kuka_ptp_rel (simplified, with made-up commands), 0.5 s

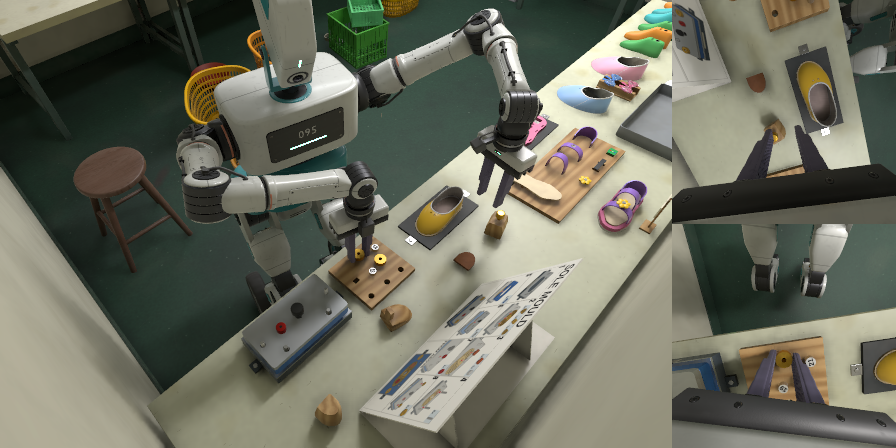R joints 113 12 -105 100 -69 77 -95, 387 5 30, 0 0 -100, 3 100 0, 29. L joints -40 130 48 93 119 -89 127, 460 330 133, 0 1 -100, -99 -10 0, 40. Torso joints 207. Base. Camera 954 -328 954, -57 28 -77, 48 88 -4

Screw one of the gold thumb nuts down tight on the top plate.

R: PTP_REL {A1 4.02, A2 1.34, A3 4.03, A4 -2.55, A5 4.71, A6 5.77, A7 -3.14}
R: GRIP(0.4)
